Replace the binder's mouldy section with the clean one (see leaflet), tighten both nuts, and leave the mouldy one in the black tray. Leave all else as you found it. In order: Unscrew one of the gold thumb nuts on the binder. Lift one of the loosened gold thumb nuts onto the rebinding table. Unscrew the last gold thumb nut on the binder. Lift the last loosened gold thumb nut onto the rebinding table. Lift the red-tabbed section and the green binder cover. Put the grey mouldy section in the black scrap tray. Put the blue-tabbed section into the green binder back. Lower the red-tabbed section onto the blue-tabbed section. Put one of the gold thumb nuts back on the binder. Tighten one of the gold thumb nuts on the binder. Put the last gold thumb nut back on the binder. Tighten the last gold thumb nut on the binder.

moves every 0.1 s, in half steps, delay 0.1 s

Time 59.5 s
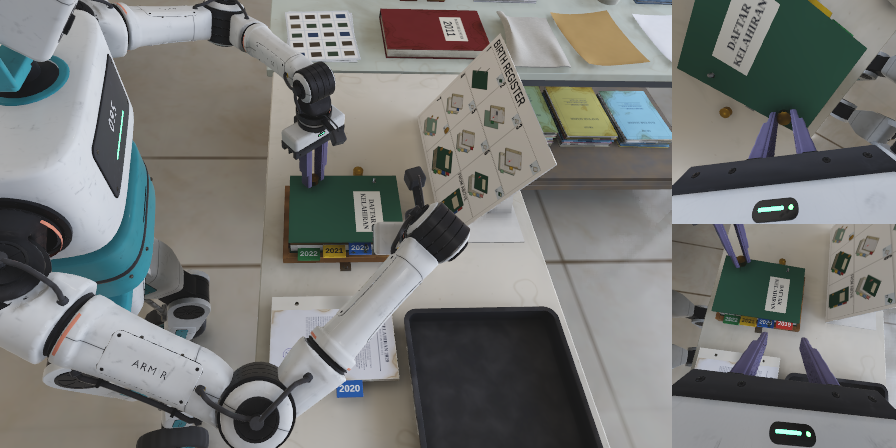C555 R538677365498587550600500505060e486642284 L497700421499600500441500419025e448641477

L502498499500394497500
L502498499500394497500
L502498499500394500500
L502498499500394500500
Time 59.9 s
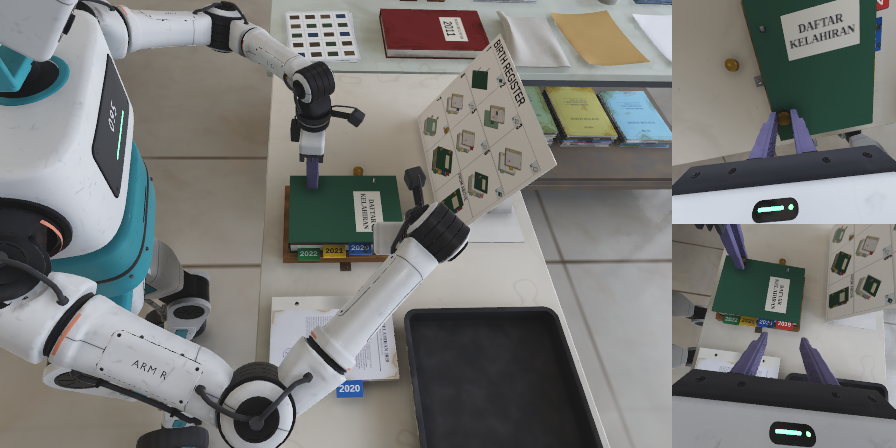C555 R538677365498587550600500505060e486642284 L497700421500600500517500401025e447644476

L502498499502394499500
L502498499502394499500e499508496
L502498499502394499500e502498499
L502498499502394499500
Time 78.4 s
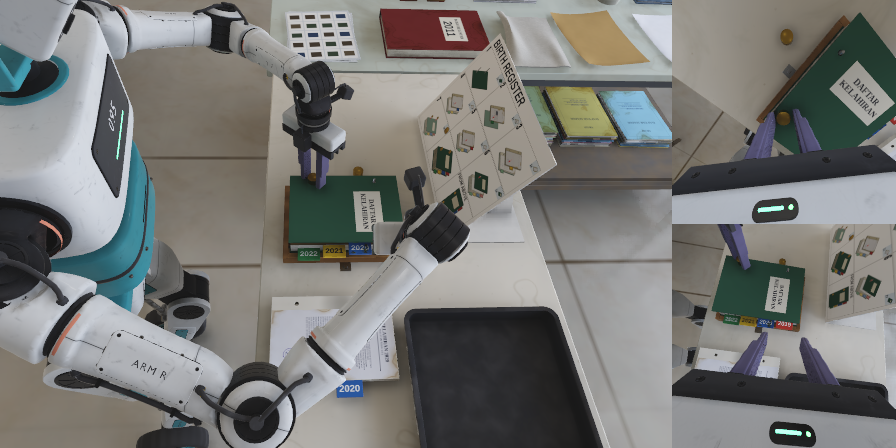C555 R538677365498587550600500505060e486642284 L497700421500600500564500423033e447642477

L501498502500608500500
L500500500500608500500
L500500500500608500500
L500500500501608502500
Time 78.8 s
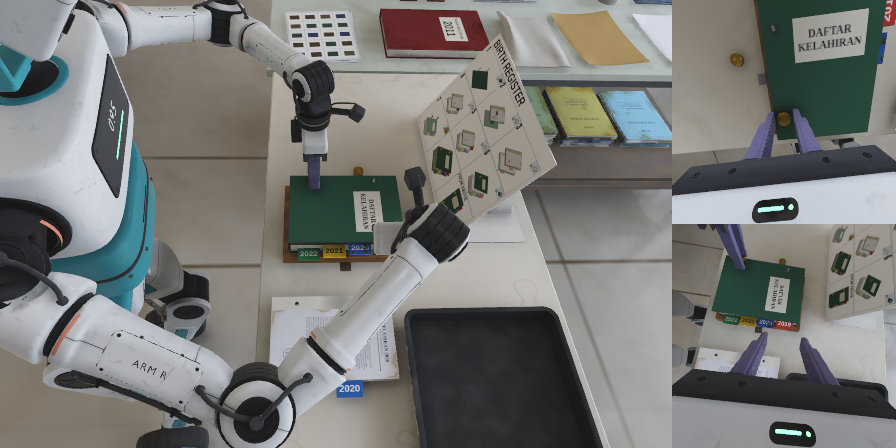C555 R538677365498587550600500505060e486642284 L497700421500600500488500401033e448638478

L500500500501608502500
L500500500498608501500
L500500500498608501500
L500500500500608500500
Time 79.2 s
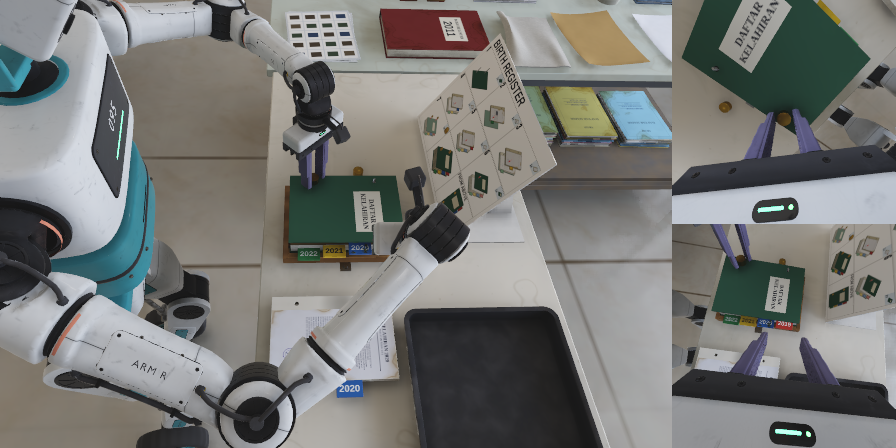C555 R538677365498587550600500505060e486642284 L497700421500600500426500433033e448636478

L500500500500608500500
L500500500500608500500
L500498500500608500500
L500500500501608502500
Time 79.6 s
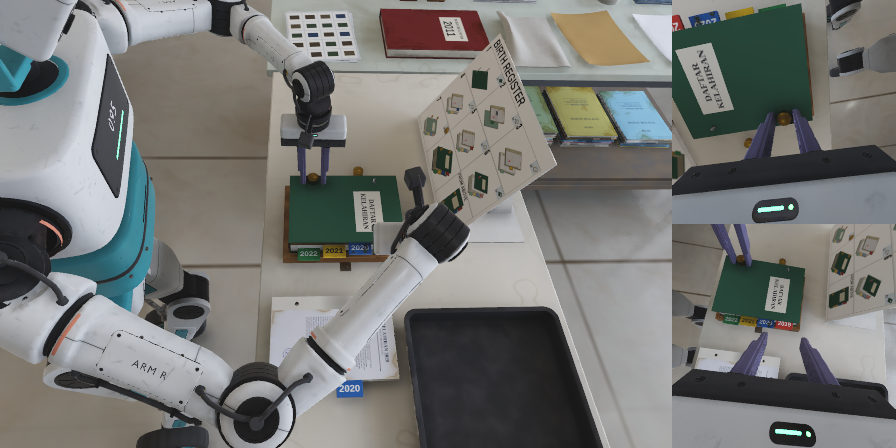C555 R538677365498587550600500505060e486642284 L497700421500600500400500508033e448634479

L500500500501608502500
L500500500500608500500
L500500500500608500500
L500500500501608502500
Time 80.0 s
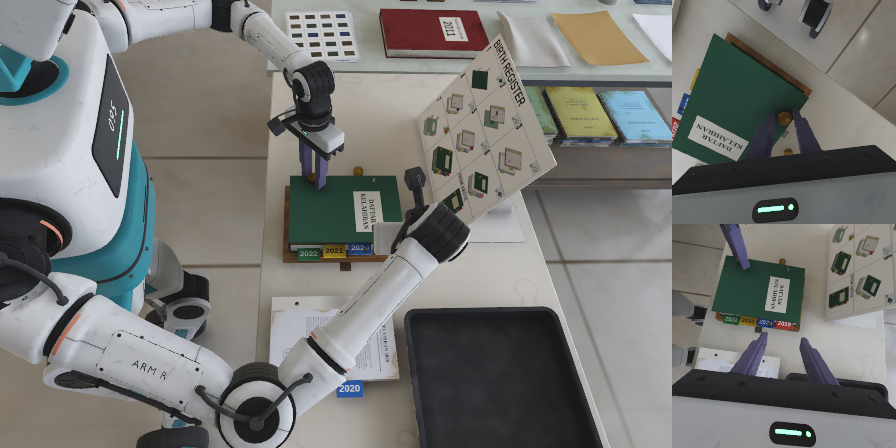C555 R538677365498587550600500505060e486642284 L497700421500600500437500578033e449632479

L500500500501608502500
L500500500500608500500
L500500500498608501500
L500500500500602500500
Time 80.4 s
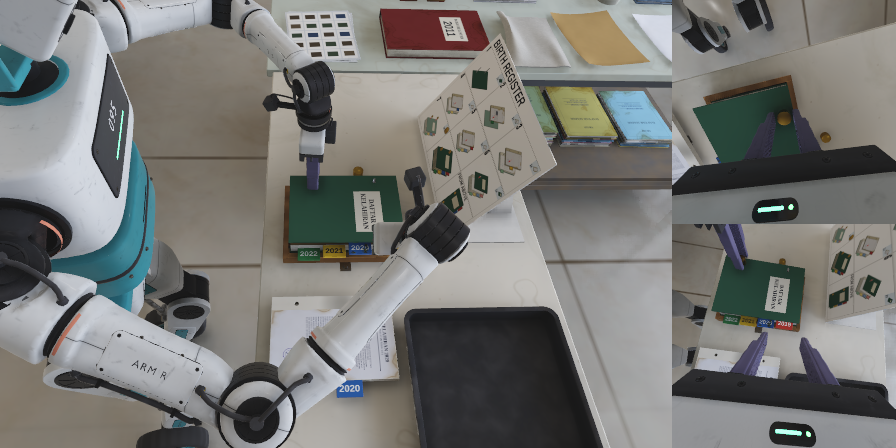C555 R538677365498587550600500505060e486642284 L497700421500600500524500597033e449629479

L500500500500564500500
hold
hold
L501500502500500500487
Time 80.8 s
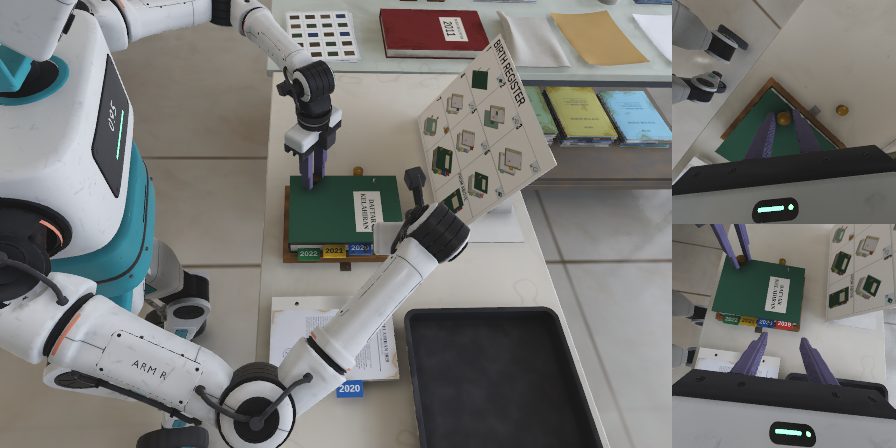C555 R538677365498587550600500505060e486642284 L497700421500600500559500581033e449629479

hold
L500500500
hold
hold
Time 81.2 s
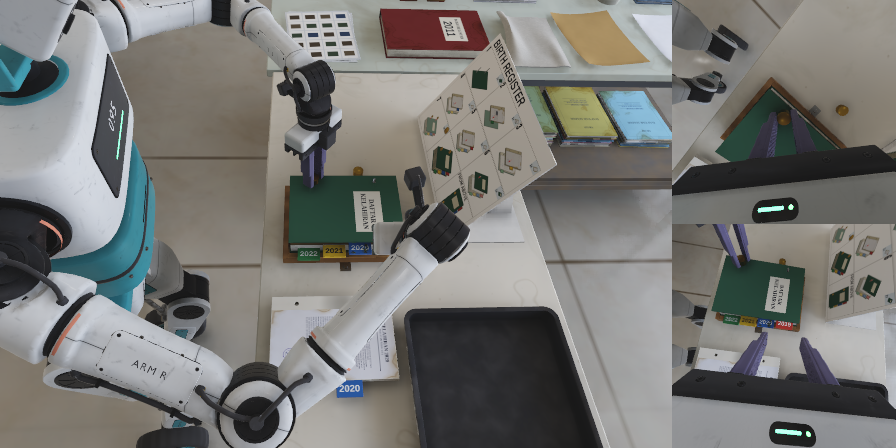C555 R538677365498587550600500505060e486642284 L497700421500600500559500581025e449629479

hold
L500500500502500499493
L500500500502500499504
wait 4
L500500500500454500500
L500500500500408500500
L500500500500394500500
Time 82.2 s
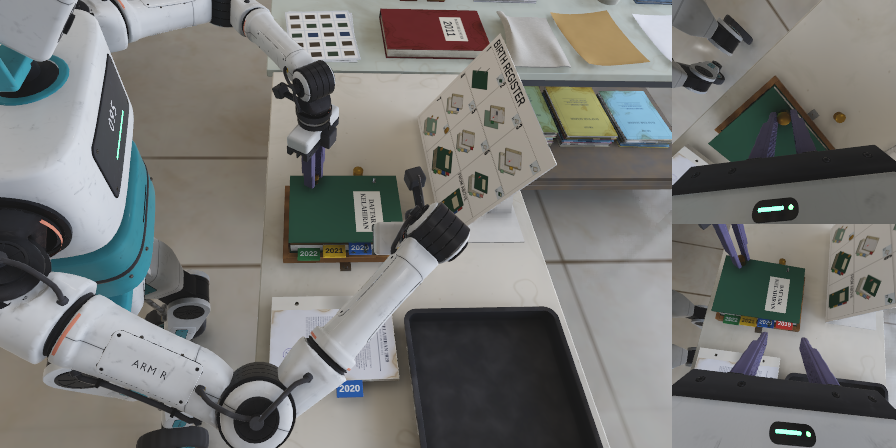C555 R538677365498587550600500505060e486642284 L497700421500600500538500592025e449629479

L500500500500392500500
L500500500500392500500
L500500500500392500500
L500500500500392500500
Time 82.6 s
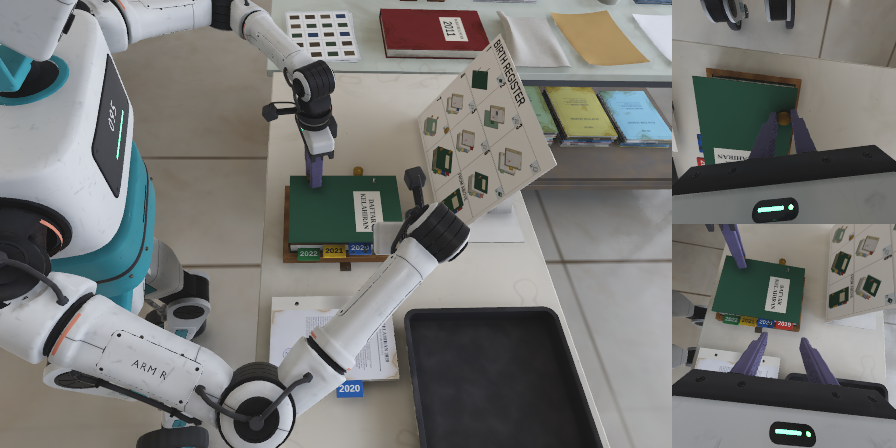C555 R538677365498587550600500505060e486642284 L497700421500600500451500587025e449632479

L500500500500392500500
L502500499500392500500
L502500499500390500500
L502500499500390500500
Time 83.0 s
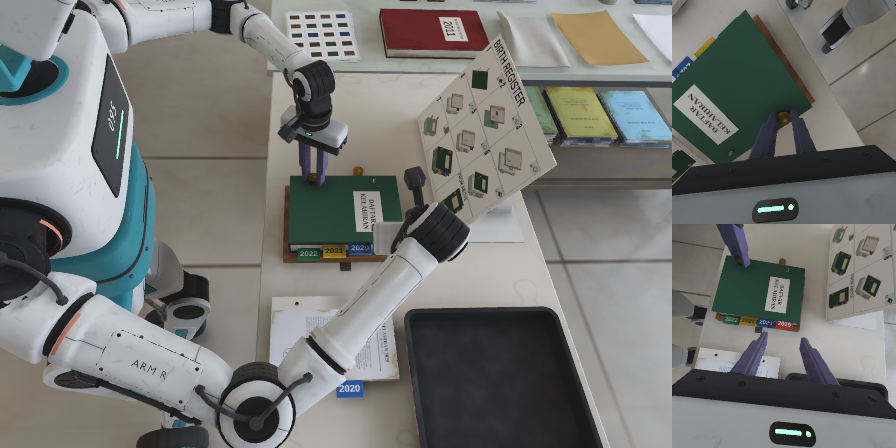C555 R537677365498587550600500505060e486642284 L497700421500600500406500533025e448633479

L502500499500392500500
L502500499500392500500
L502500499502392499500
L502500499500392497500
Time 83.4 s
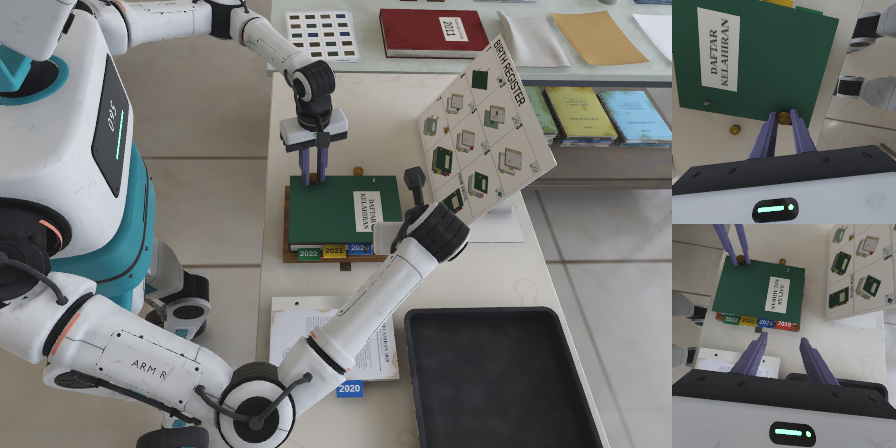C555 R538677365498587550600500505060e486642284 L497700421499600500417500445025e448637478

L502500499499392498500
L502500499499392498500
L502500499502392499500
L502500499502392499500e500506497
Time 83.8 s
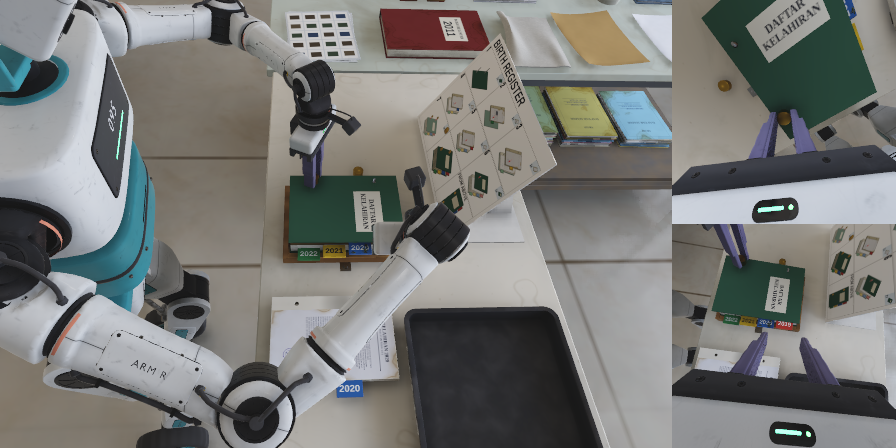C555 R538677365498587550600500505060e486642284 L497700421500600500473500404025e448639478

L502500499502392499500
L502500499502392499500
L502500499500390500500
L502500499499392498500
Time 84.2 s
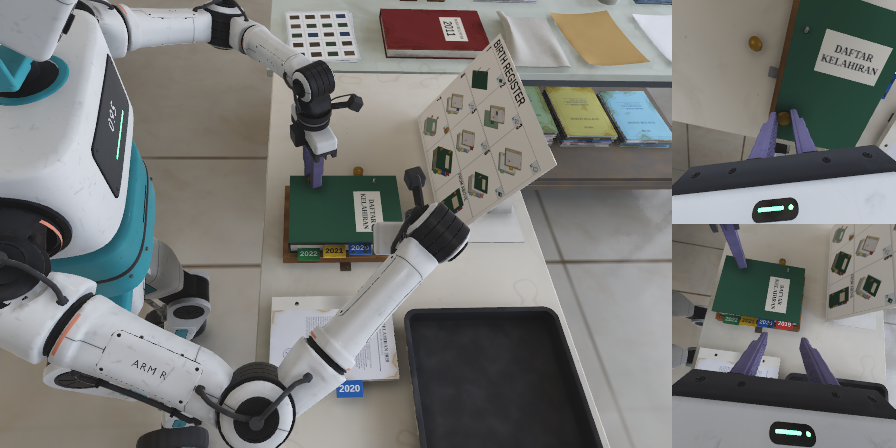C555 R538677365498587550600500505060e486642284 L497700421500600500552500414025e447641477

L502500499502392499500
L502500499502392499500
L502502499499392498500
L502502499499392498500
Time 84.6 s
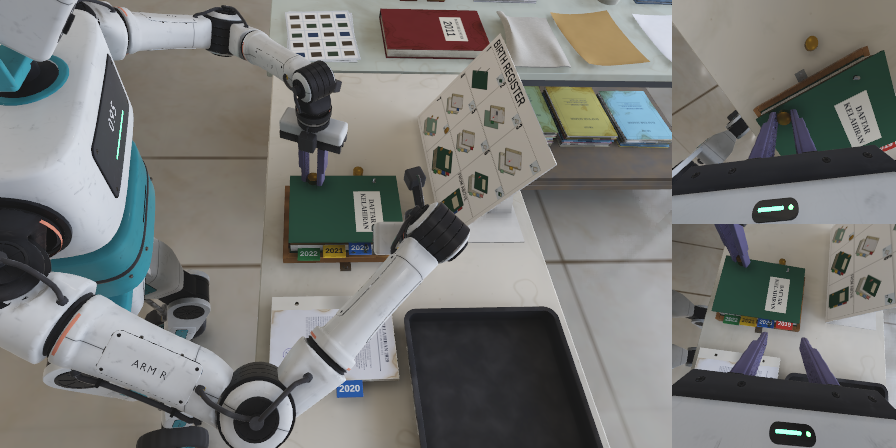C555 R538677365498587550600500505060e486642284 L497699421500600500599500489025e447645475

L502502499499398498510
L502502499500436500508
hold
hold
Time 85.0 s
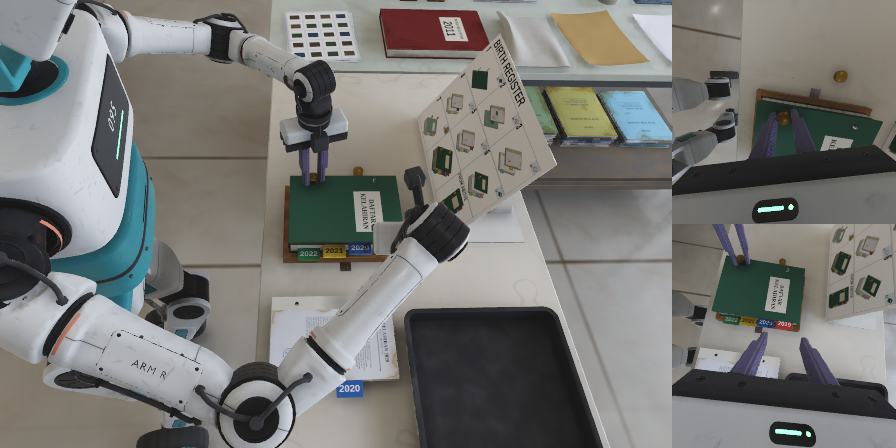C555 R537677365498587550600500505060e486642284 L497699421499600500593501537025e446648474

hold
hold
L498500501
hold
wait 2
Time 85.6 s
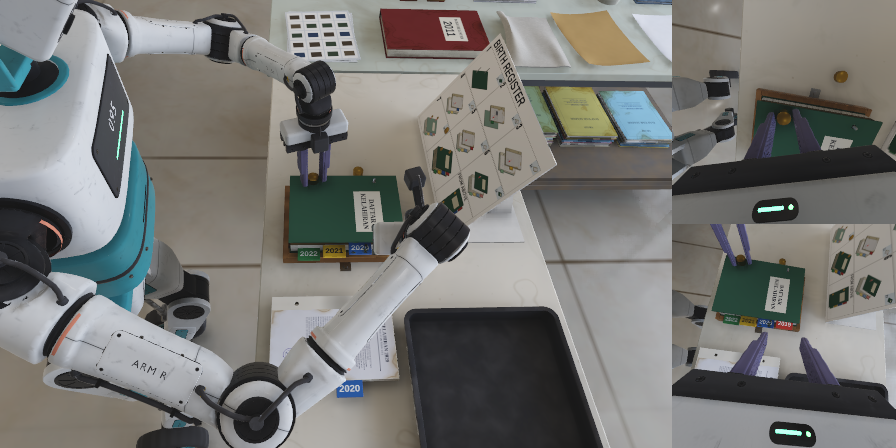C555 R538677365498587550600500505060e486642284 L497700421500600500593500537033e446648474

L500500500500544500500
L500500500500590500500
L500498500500606500500
L500500500500608500500
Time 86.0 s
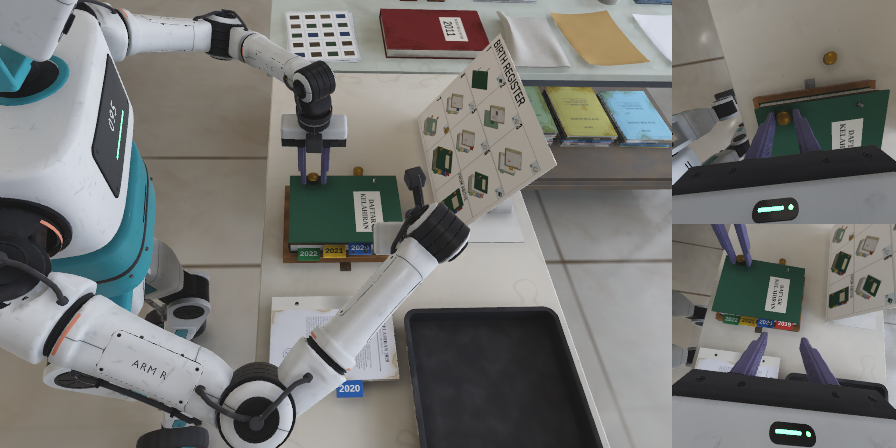C555 R538677365498587550600500505060e486642284 L497700421500600500600500495033e447646475

L500500500500608500500
L500500500500608500500
L500500500500608500500
L500500500500608500500
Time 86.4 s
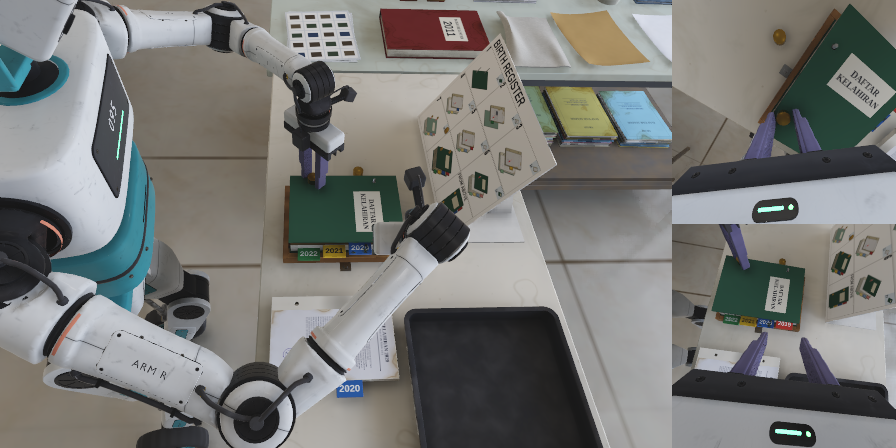C555 R538677365498587550600500505060e486642284 L497700421500600500564500424033e447643476

L501498502500608500500
L500500500498608501500
L500500500498608501500
L500500500500608500500
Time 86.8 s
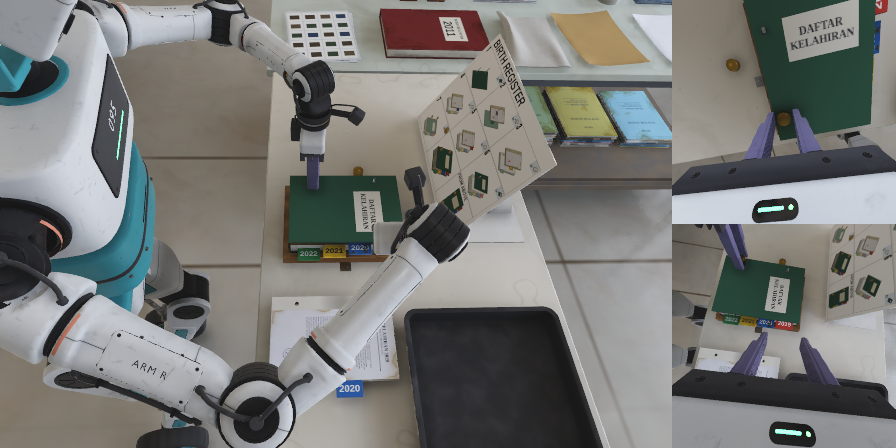C555 R538677365498587550600500505060e486642284 L497700421500600500488500401033e448639477

L500500500500608500500
L500500500500608500500
L500500500500608500500
L500500500500608500500
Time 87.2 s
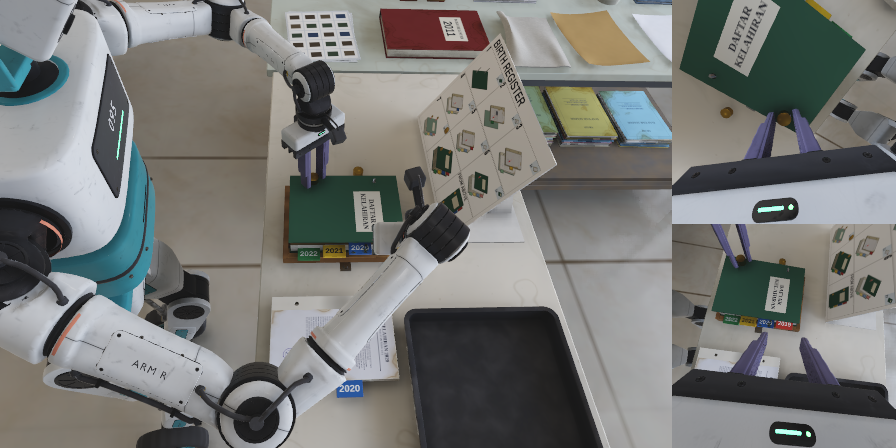C555 R538677365498587550600500505060e486642284 L497700421500600500420500440033e448636478

L500500500501608502500
L500500500501608502500
L500500500500608500500
L501500502500608500500
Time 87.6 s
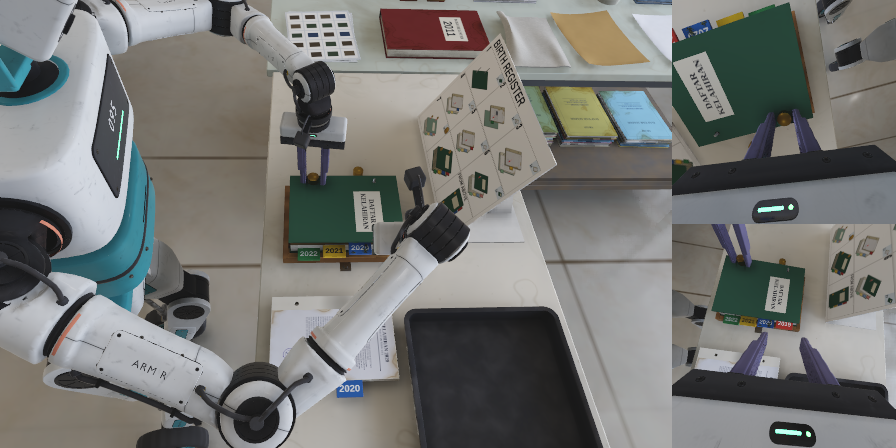C555 R538677365498587550600500505060e486642284 L497700421500600500402500518033e449634478

L500500500500608500500
L500498500498608501500
L500500500501610502500
L500500500501608502500
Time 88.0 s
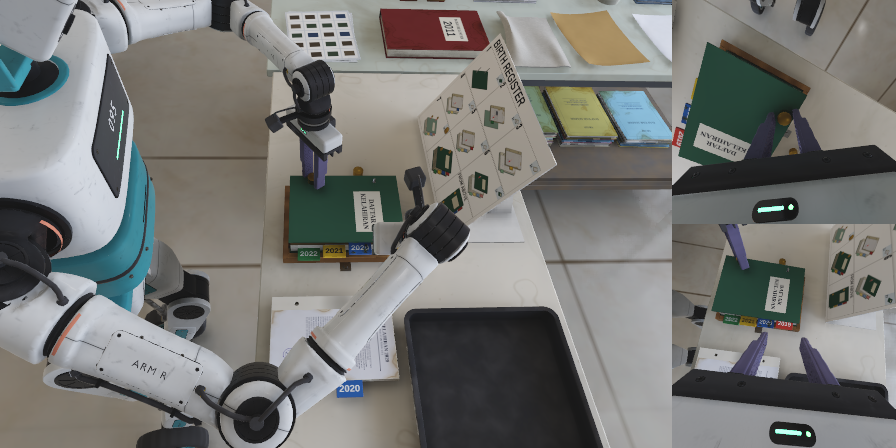C555 R538677365498587550600500505060e486642284 L497700421500600500455500589033e449631479

L500500500500608500500
L500500500500608500500
L500500500500608500500
L500500500500600500500
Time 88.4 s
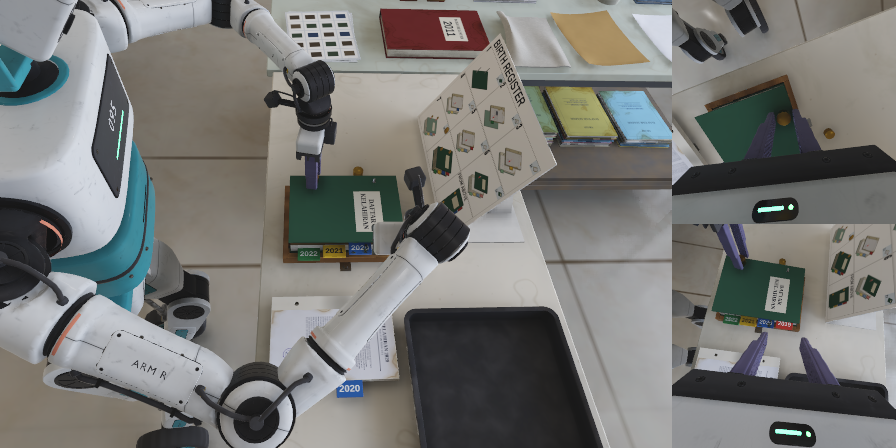C555 R538677365498587550600500505060e486642284 L497700421500600500534500594033e449629479

L500500500500564500500
L500500500
hold
L500500500500500500487
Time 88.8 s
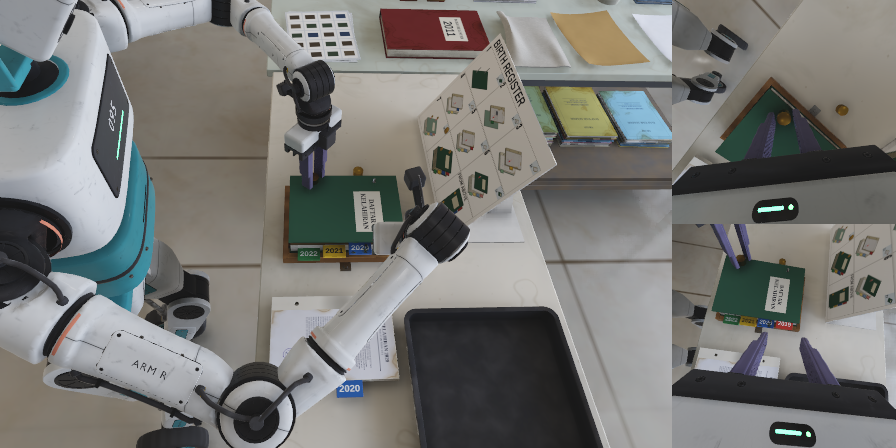C555 R538677365498587550600500505060e486642284 L497700421500600500559500581033e449629479

hold
hold
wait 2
L500500500500498500493
L500500500500498500504
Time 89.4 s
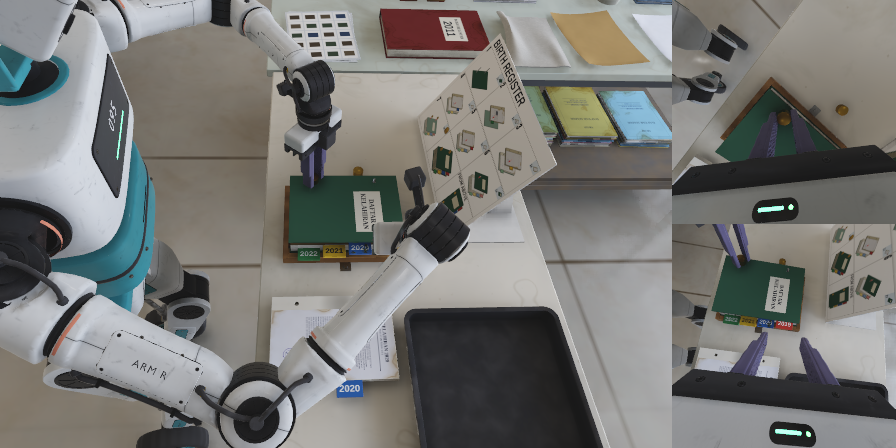C555 R538677365498587550600500505060e486642284 L497700421500600500559500581025e449629479

hold
hold
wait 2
L500500500500458500500
L500500500500416500500
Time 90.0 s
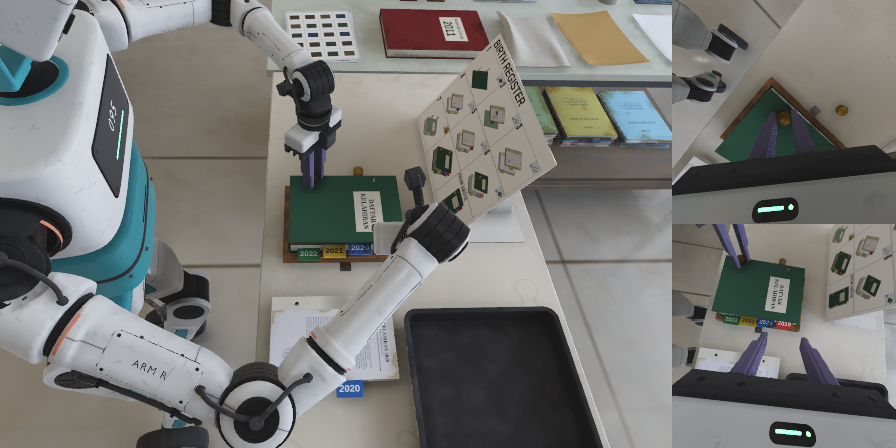C555 R538677365498587550600500505060e486642284 L497700421500600500555500583025e449629479

L500500500500402500500
L500500500500400500500
L500500500500400500500
L500500500500400500500
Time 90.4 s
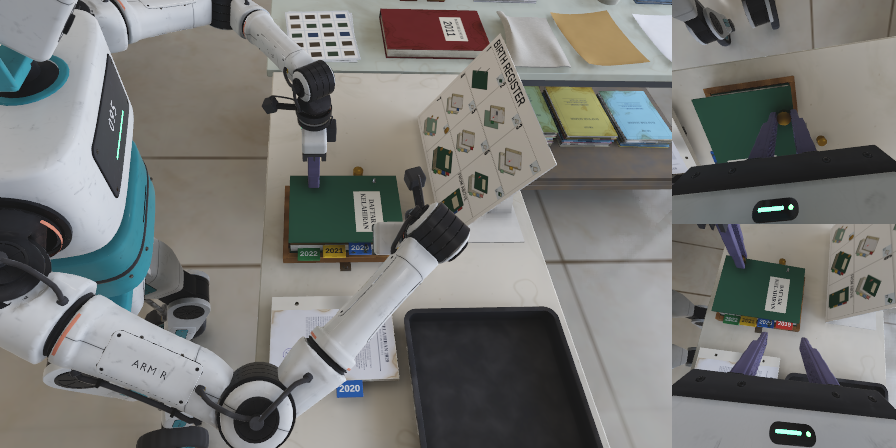C555 R538677365498587550600500505060e486642284 L497700421500600500485500599025e449631479

L500500500500400500500
L500500500500400500500
L500500500500400500500
L500500497500398500500
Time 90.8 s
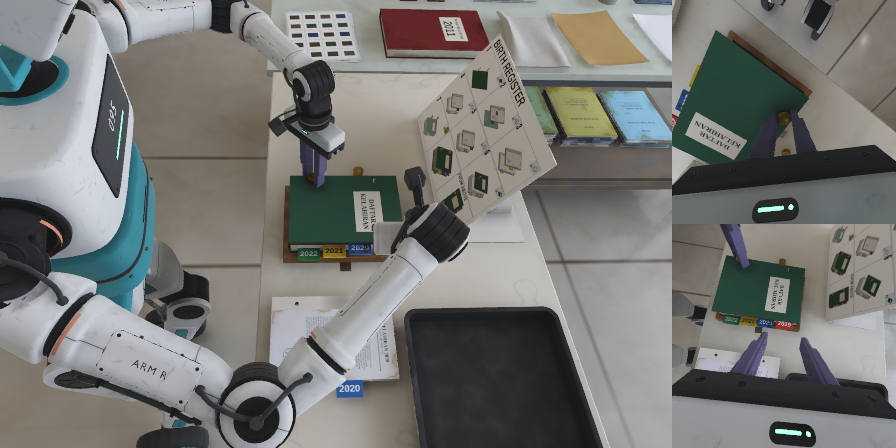C555 R538677365498587550600500505060e486642284 L497700421500600500416500554025e448633479

L500500497500398500500e500500500
L500500497500400500500
L502500499500400500500
L502500499499400498500
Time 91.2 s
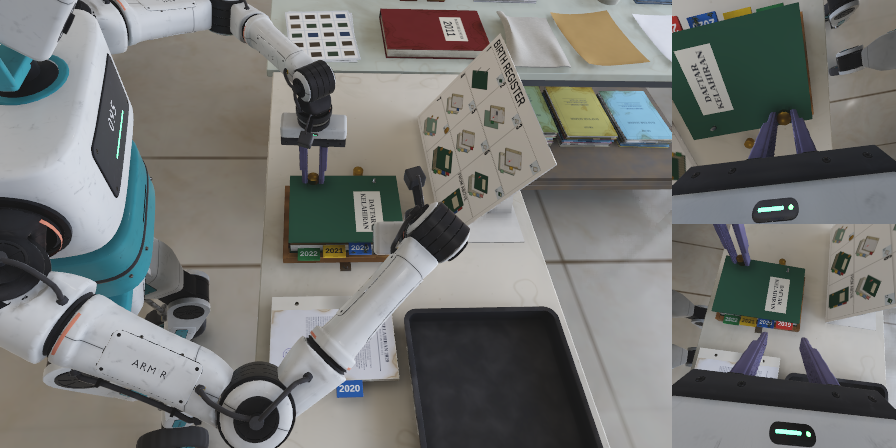C555 R538677365498587550600500505060e486642284 L497700421500600500401500490025e449633479

L502500499499400498500
L502500499500400500500
L502498499500400500500
L502498499500406497500
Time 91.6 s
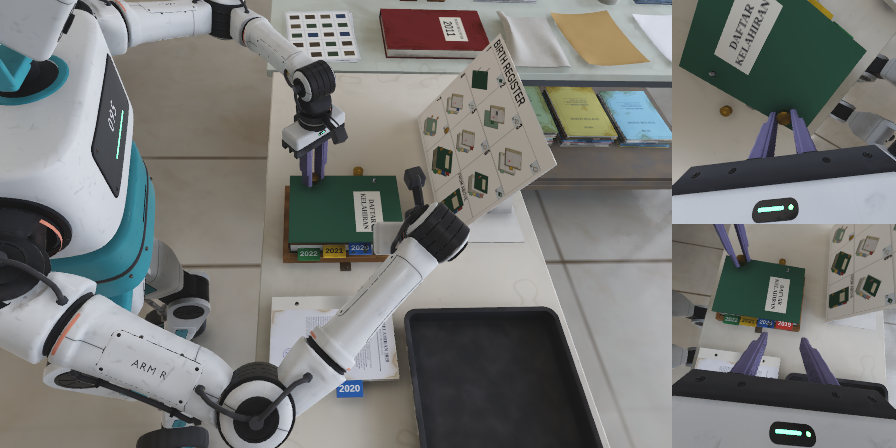C555 R538677365498587550600500505060e486642284 L497700421499600500435500424025e448636478

L502494499500442497500
L502488499500480500500
L502484499500496500500
L502486499
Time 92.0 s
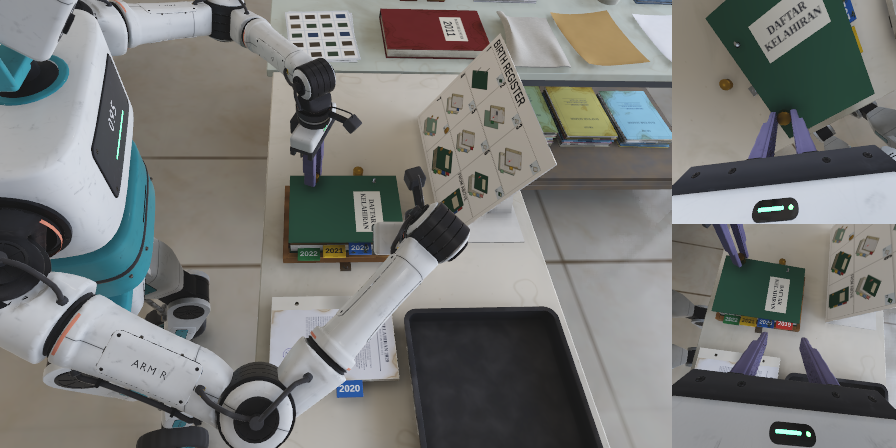C555 R538677365498587550600500505060e486642284 L497698421500600500465500406025e448637478

hold
hold
hold
L502492509500514500500
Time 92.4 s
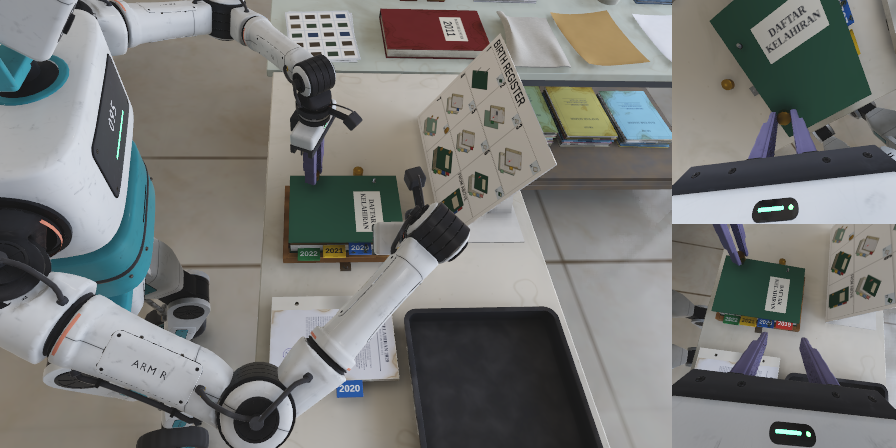C555 R538677365498587550600500505060e486642284 L497697421500600500466500406025e448636478

L503484520500526500500
L508488537500530500500
L511496550500530500500
L513500556500530500500
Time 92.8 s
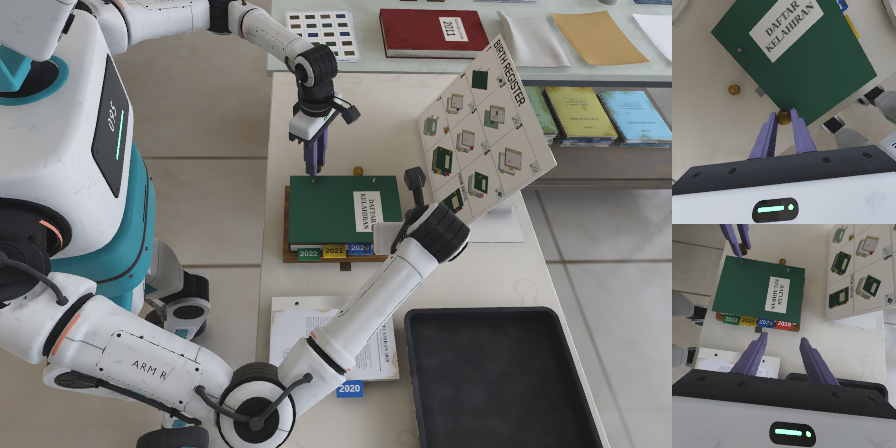C555 R538677365498587550600500505060e486642284 L498694427500600500449500414025e447634480

L513500556500528500500
L511502553500528500500
L510506548500528500500
L508518537500530500500
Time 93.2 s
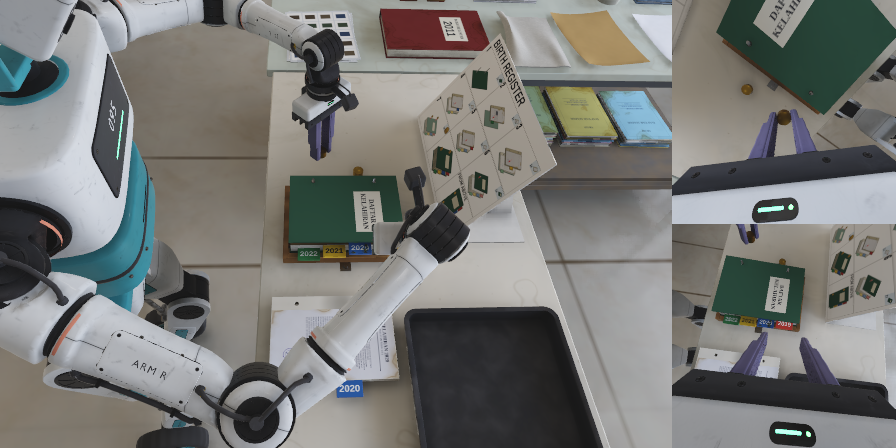C555 R538677365498587550600500505060e486642284 L501695439500600500431500427025e442633485

L505528526502530499500
L502538516502530499500
L502544506500530500500
L501548502500530500500
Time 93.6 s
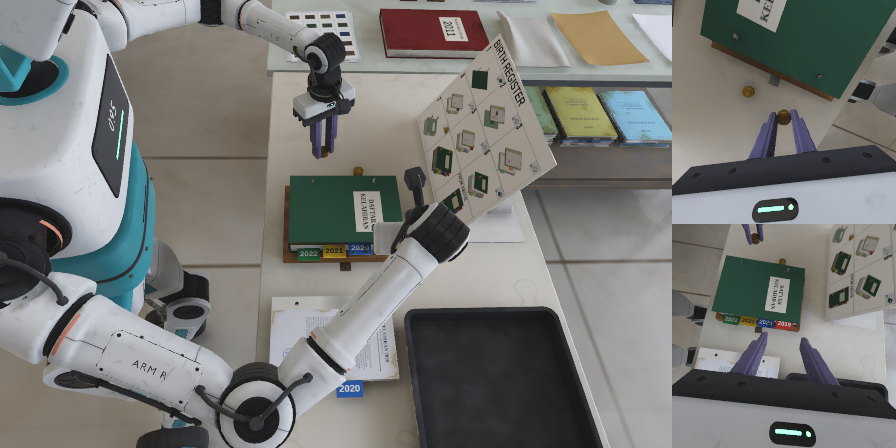C555 R538677365498587550600500505060e486642284 L502702444500600500417500445025e440634486

L500550500500530500500
L500550500500528500500
L500546500500528500500
L499534498500528500500
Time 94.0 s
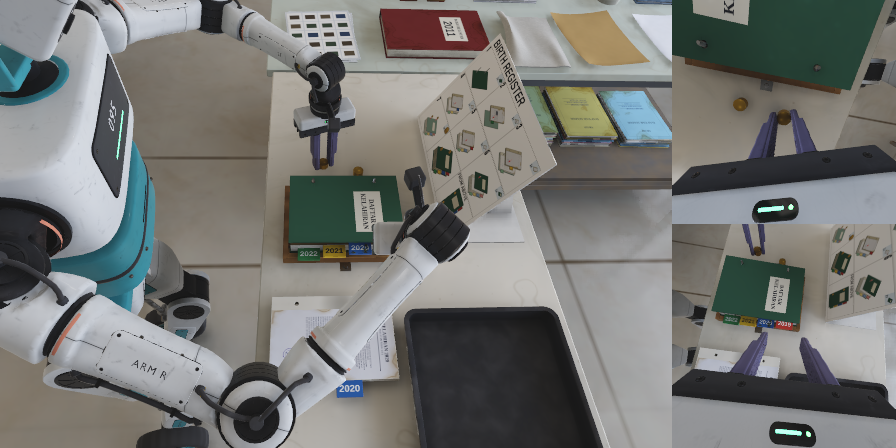C555 R538677365498587550600500505060e486642284 L502714444500600500405500467025e440638485

L500520500500528500500
L500514500500530500500
L500512500500532500500
L500510500500532500500
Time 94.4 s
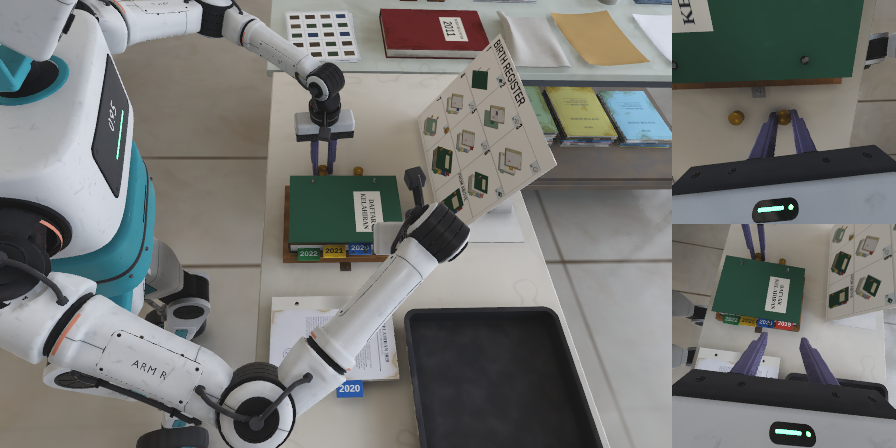C555 R538677365498587550600500505060e486642284 L502718444500600500401500490025e440639484

L500508500500528500517
L500506500500516500500
L500502500
hold
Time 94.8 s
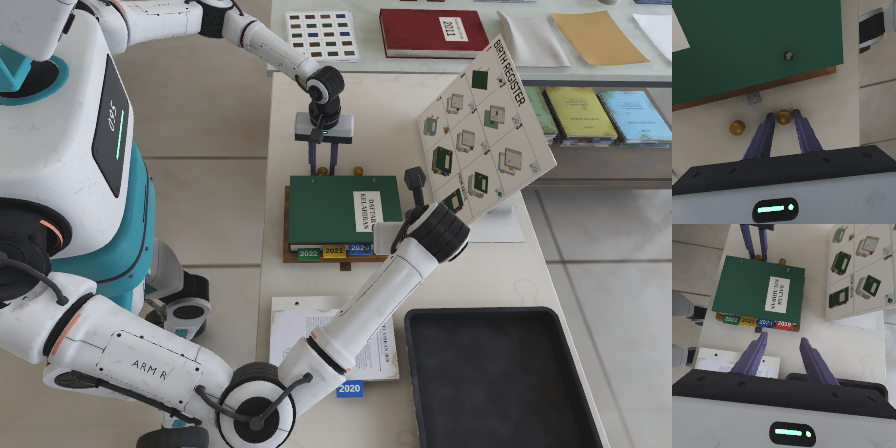C555 R538677365498587550600500505060e486642284 L502719444500600500400500503042e440639484

L500500500500500500500
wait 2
L500474500
L500452500500500500488
L500456500499500498500
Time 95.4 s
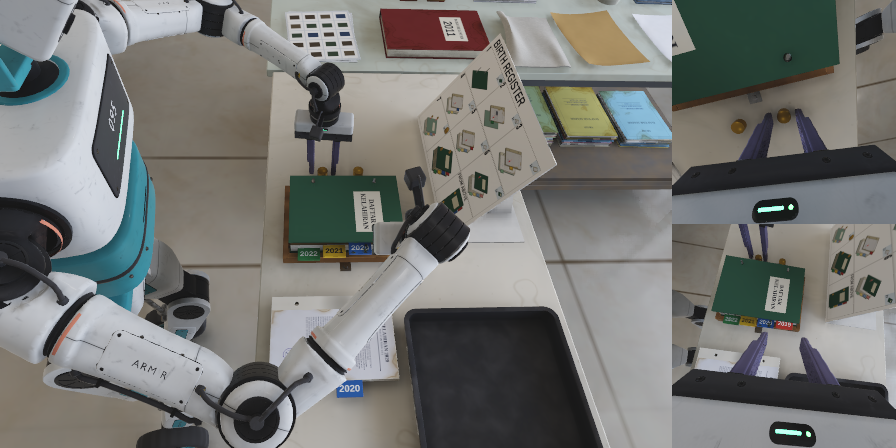C555 R538677365498587550600500505060e486642284 L502714444500600500400500503042e440637485

L498474497498500497500
L498482497498500494500
L498480494498500491500
L499480493497502487500
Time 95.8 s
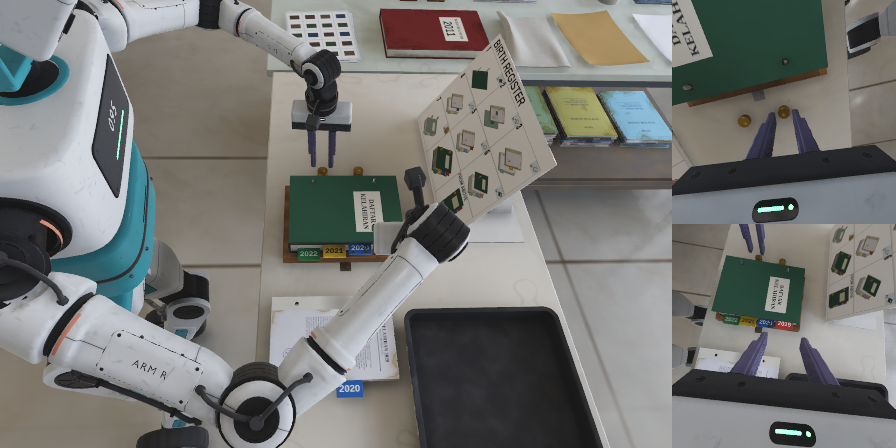C555 R538677365498587550600500505060e486642284 L502709443504600499400504503030e438636487

L497480490495502484500
L496482488494500482500
L496480485493502478500
L495480484490502475500
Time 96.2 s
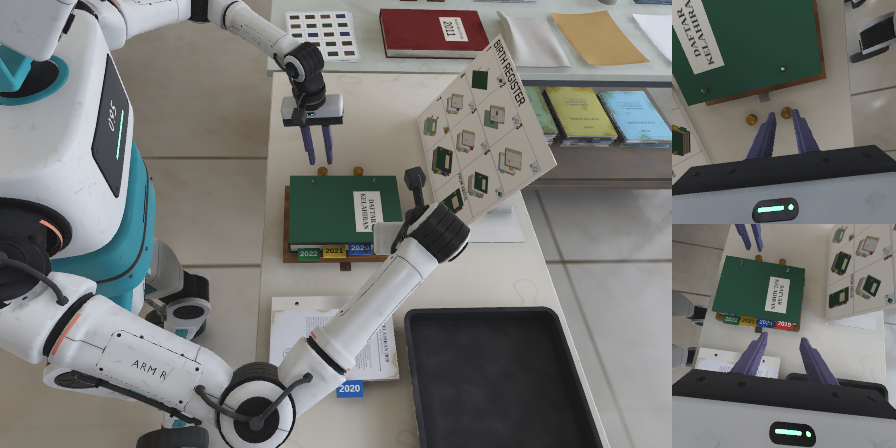C555 R538677365498587550600500505060e486642284 L501705441517598495401517504030e433635491

L494478482491502472500
L492476481490502467500
L491476479489504466500
L491478479488504469500
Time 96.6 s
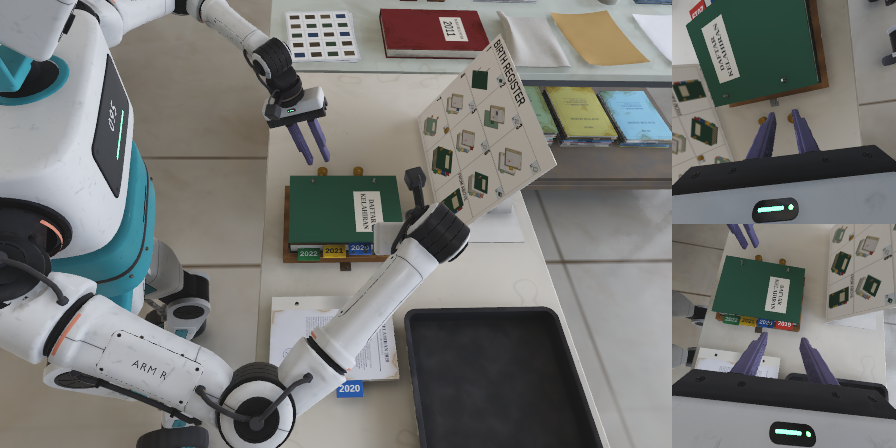C555 R538677365498587550600500505060e486642284 L500700437539591488408539504030e422634497

L492480481491502472500
L494480482492502473500
L495480484492502473500
L494480482489502470500
